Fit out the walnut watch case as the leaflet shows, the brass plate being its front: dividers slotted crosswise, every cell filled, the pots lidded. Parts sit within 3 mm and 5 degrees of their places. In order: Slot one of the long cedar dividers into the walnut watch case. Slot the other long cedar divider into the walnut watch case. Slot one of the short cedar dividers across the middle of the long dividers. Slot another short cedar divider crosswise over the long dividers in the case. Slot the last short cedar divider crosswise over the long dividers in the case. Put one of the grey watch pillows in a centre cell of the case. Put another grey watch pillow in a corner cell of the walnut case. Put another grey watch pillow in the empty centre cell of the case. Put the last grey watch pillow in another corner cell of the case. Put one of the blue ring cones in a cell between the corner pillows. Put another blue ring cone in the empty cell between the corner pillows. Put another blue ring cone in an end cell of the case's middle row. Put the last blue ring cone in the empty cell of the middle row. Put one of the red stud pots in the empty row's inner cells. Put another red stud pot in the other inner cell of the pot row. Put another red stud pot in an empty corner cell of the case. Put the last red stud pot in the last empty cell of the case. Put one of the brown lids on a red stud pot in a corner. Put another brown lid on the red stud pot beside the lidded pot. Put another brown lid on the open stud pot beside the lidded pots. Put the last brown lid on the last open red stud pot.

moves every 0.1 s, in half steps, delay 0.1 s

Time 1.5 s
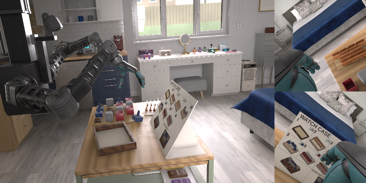C516 R486572532500600501599500510096t515488623i521606624m504606625r487607622e421566460 L445561671500600501401500490096t515512623i521394624m504394625r487393622e341540707

hold
R500498500 L500498500
R500492500e500492500 L500492500e500492500
R500484500e500484500 L500484500e500484500
R500474500e500474500 L500474500e500474500
R500468500e500468500 L500468500e500468500
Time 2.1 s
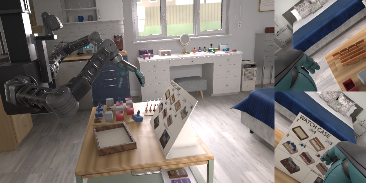C516 R486570532500600501599500510096t515488623i521606624m504606625r487607622e421564460 L445559671500600501401500490096t515512623i521394624m504394625r487393622e341538707

R500460500e500460500 L500460500e500460500
R500454500e500454500 L500452500e500454500
R500446500e501450502 L500446500e501448497
R500450500e501454502 L500450500e499452498
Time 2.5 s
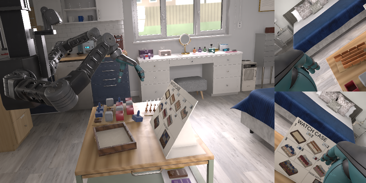C516 R486562532500600501599500510096t515488623i521606624m504606625r487607622e421557460 L445552671500600501401500490096t515512623i521394624m504394625r487393622e341530707

R500454500e501456502 L500454500e500456500
R500456500e500456500 L500456500e500456500
R500454500e500456500 L501456502e500456500
R500456500e500456500 L500456500e500456500
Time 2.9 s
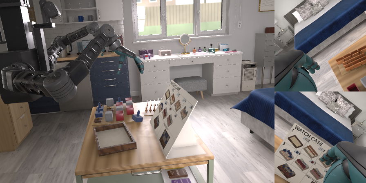C516 R486552532500600501599500510096t515488623i521606624m504606625r487607622e421547460 L445542671500600501401500490096t515512623i521394624m504394625r487393622e341521706

R500454500e500454500 L500454500e500454500
R500458500e500456500 L500458500e500456500
R500458500e500458500 L500460500e500458500
R500460500e500458500 L500460500e500460500
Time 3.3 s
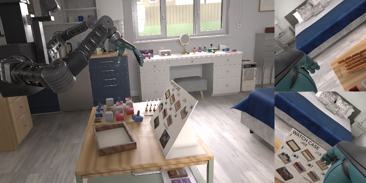C516 R486543532500600501599500510096t515488623i521606624m504606625r487607622e421538460 L445533671500600501401500490096t515512623i521394624m504394625r487393622e341512706

R500458500e500458500 L500458500e500460500
R500460500e500460500 L500458500e500460500
R500458500e500460500 L500458500e500458500
R500458500e500458500 L500458500e500458500
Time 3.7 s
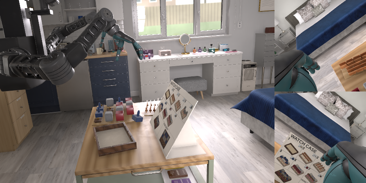C516 R486535532500600501599500510096t515488623i521606624m504606625r487607622e421530460 L445524671500600501401500490096t515512623i521394624m504394625r487393622e341503706

R500458500e500458500 L500458500e500458500
R500460500e500458500 L500460500e500458500
R500460500e500458500 L500460500e500458500
R500458500e500458500 L500460500e500458500
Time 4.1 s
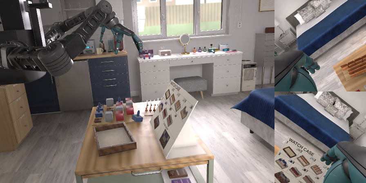C516 R486527532500600501599500510096t515488623i521606624m504606625r487607622e421522460 L445516671500600501401500490096t515512623i521394624m504394625r487393622e341495706

R500458500e500458500 L500460500e500460500
R500460500e500460500 L500460500e500460500
R500462500e500462500 L500460500e500462500
R500462500e500462500 L500460500e500462500
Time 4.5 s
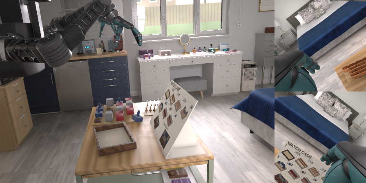C516 R486518532500600501599500510096t515488623i521606624m504606625r487607622e421513460 L445508671500600501401500490096t515512623i521394624m504394625r487393622e341487706

R500462500e500462500 L500462500e500462500
R500460500e500460500 L500462500e500460500
R500460500e500460500 L500460500e500460500
R500460500e500460500 L500460500e500460500
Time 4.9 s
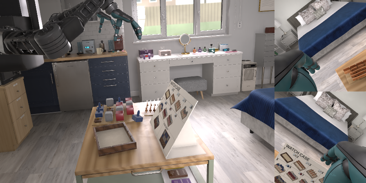C516 R486510532500600501599500510096t515488623i521606624m504606625r487607622e421506460 L445500671500600501401500490096t515512623i521394624m504394625r487393622e341479706

R500460500e500460500 L500460500e500460500
R500460500e500460500 L500460500e500460500
R500462500e500462500 L500460500e500460500
R500462500e500460500 L500460500e500460500
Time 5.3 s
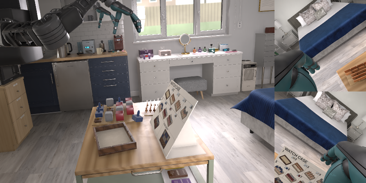C516 R486502532500600501599500510096t515488623i521606624m504606625r487607622e421497460 L445492671500600501401500490096t515512623i521394624m504394625r487393622e341471706

R500460500e500460500 L500460500e500460500
R500464500e500462500 L500464500e501464502
R500472500e498466496 L500472500e499468503
R500480500e498474496 L500482500e499476503
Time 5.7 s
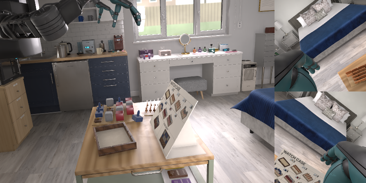C516 R486495532500600501599500510096t515488623i521606624m504606625r487607622e421490460 L445484671500600501401500490096t515512623i521394624m504394625r487393622e341463706

L500490500
R500496500
hold
hold
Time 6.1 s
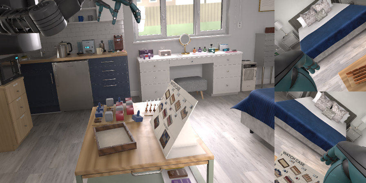C516 R486492532500600501599500510096t515488623i521606624m504606625r487607622e421486460 L445482671500600501401500490096t515512623i521394624m504394625r487393622e341460707

hold
hold
B501500497
B504500487
B509500472
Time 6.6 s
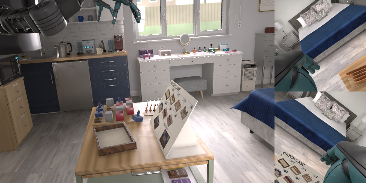C516 R486492532500600501599500510096t515488623i521606624m504606625r487607622e421486460 L445481671500600501401500490096t515512623i521394624m504394625r487393622e342460707

B514500456
B519501443
B522502433
B524503426
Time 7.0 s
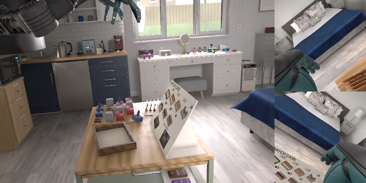C516 R487492517500600501600500499096t515488623i521606624m504606625r487607622e414486452 L461481659500600501400500501096t515512623i521394624m504394625r487393622e362460706

B525504422
B525505422
B523506425
B521507432
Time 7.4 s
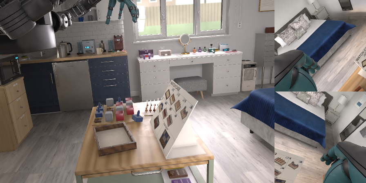C516 R483492488500600501598500478096t515488623i521606624m504606625r487607622e398486440 L488481633500600501402500522096t515512623i521394624m504394625r487393622e401459699

B517507441
B514506454
B509504468
B504502484
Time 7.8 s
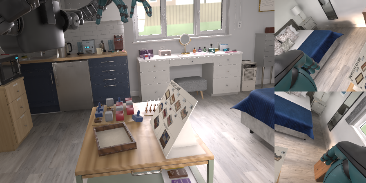C516 R475492468500600501592500462096t515488623i521606624m504606625r487607622e383486435 L505481609500600501408500538096t515512623i521394624m504394625r487393622e431459690

hold
hold
hold
hold
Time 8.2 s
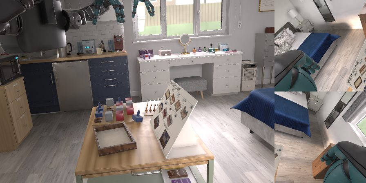C516 R473492465500600501591500459096t515488623i521606624m504606625r487607622e381486435 L507481605501600501409500541096t515512623i521394624m504394625r487393622e435460688

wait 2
Lr500504501
Li501500500m501500500r500524499
Li502500500m502500500r501558481
Lr502561455
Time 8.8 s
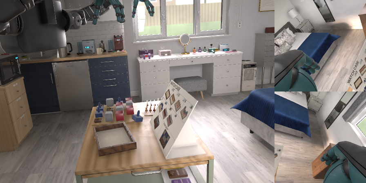C516 R473492465500600501591500459096t515488623i521606624m504606625r487607622e381486435 L507481605501600501409500541096t515512623i522394624m504394625r487408622e435460688

Li502500500r503540449
hold
Lr501501484
hold
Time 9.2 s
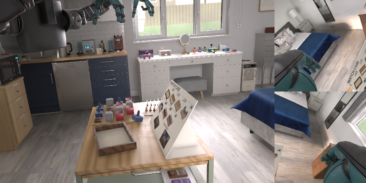C516 R473492465500600501591500459096t515488623i521606624m504606625r487607622e381486435 L507481605501600501409500541096t515512623i524395624m506394625r490460571e435460688

Lr500500497
L505504504500498500500
L516512512497494499500
L530522522495490498500
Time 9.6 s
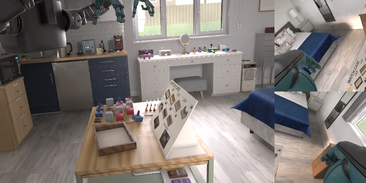C516 R473492465500600501591500459096t515488623i521606624m504606625r487607622e381486435 L508482606501600501408500540096t515512623i524395624m506394625r490460566e435460688

L545534532493486499500e499522507
L557550542492482498500e498526508
L564564552492478498500e499536510
L569582560492474498500e501550511
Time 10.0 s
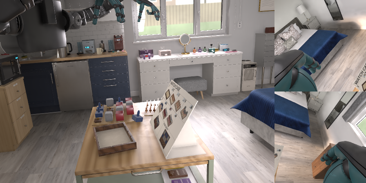C516 R474492465500600501591500459096t515488623i521606624m504606625r487607622e381486435 L517490613502600496405503530096t515512623i524395624m506394625r490460566e435464690

L572598566492472498500e501556511
L570616567494474497500e502560508
L563632566496476497500e501564506
L553648560499478498500
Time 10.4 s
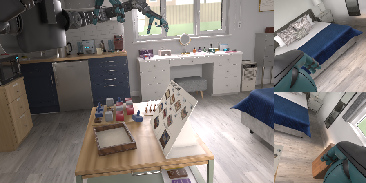C516 R474492465500600501591500459096t515488623i521606624m504606625r487607622e381486435 L532510626504599491401506512096t515512623i524395624m506394625r490460566e435475691

L544658551501482497500e507574496
L531666540502486499500e506566494
L520666528504490498500e508564489
L507666517506494499500e508564486
